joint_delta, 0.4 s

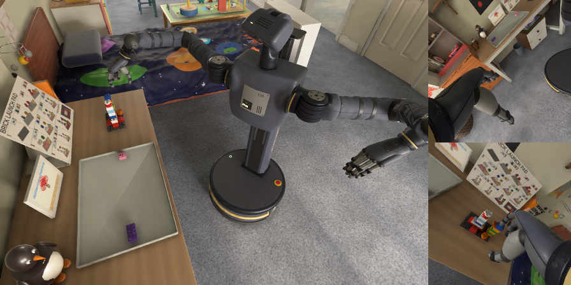R joints 85 117 -73 102 84 -66 18, 327 -659 209, 1 0 -100, 86 -51 1, 47, tips 15 4 123, 15 89 124, 6 44 74, -10 40 66, -21 39 60. L joints 92 125 -60 116 132 -93 -43, 222 470 285, 0 0 -100, -71 70 0, 96, tips 15 12 123, 21 -106 124, 4 -106 125, -13 -107 122, -28 -104 102. Torso joints 542. Base. Camera 889 330 902, -55 -38 -74, -59 81 2

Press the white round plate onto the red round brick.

R516521498513509486487501t499500500i500500500m500500500l500500500 B500500500
